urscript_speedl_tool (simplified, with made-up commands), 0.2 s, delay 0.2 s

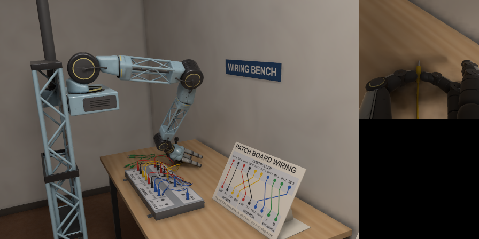R -4 755 1930, 46 68 57, 85 -15 -51, 5, tips 0 -16 157, 30 108 170, 0 12 159, -30 118 163. Base. Camera 765, -1 24 97, 100 5 0

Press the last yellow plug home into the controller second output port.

speedl(in_tool([0.066, 0.014, -0.060, -0.01, 0.03, -0.01]), a=5)
rq_move(255)
set_thumb([0.000, -0.011, 0.009])
set_index([0.000, -0.008, 0.000])
set_middle([0.000, 0.021, 0.016])
set_ring([0.000, -0.028, 0.016])
set_base([0.000, 0.000, 0.00])
